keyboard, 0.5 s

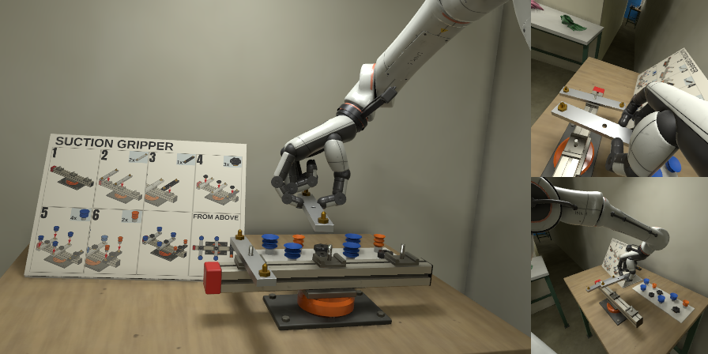R 95 197 859, 1 96 -28, -100 0 -5, 12, tips 24 43 154, 26 89 156, 9 64 89, -14 61 79, -31 59 72. Base. Camera 363, 1 16 99, 100 -6 0

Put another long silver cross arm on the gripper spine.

> a3 f25 s40 q9 x12
